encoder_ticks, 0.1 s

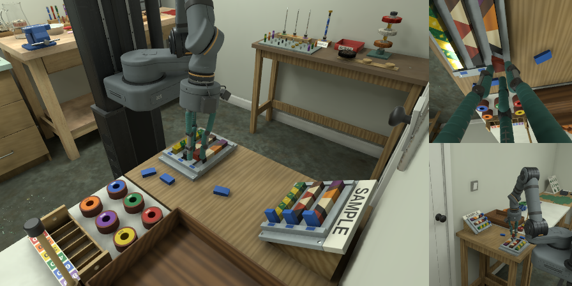R joints -47 83 20 126 -27 33 29, 408 -116 68, 2 -20 -98, 84 53 -10, 26. Torso joints 732. Base. Camera 829 -522 531, -52 61 -59, 76 64 -1
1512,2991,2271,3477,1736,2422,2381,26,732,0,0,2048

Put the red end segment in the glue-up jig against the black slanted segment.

1507,2995,2272,3479,1734,2420,2414,23,732,0,0,2048
